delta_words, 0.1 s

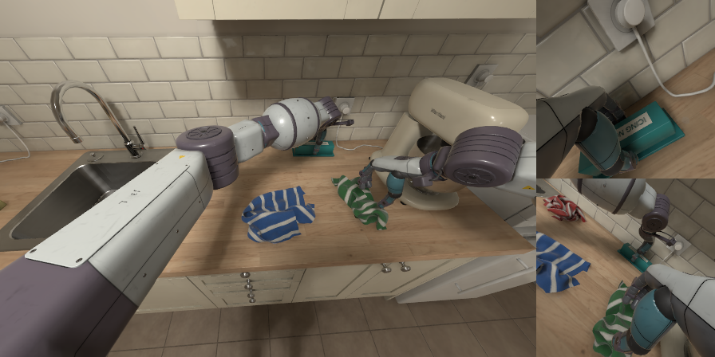R 323 420 356, -1 100 -1, -26 0 97, 57, tips 21 19 154, 30 97 154, 6 96 154. L 223 502 722, 0 100 0, 1 0 -100, 47, tips 21 -24 153, 30 -90 155, 7 -91 155. Base. Head -5 45. Camera 1449, 0 71 71, 100 0 0

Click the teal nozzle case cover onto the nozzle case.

R right 0t500500500m500500500 L down 2 near 1 tipaway 0 open 1t500501500i500500500m500500500 B500500500
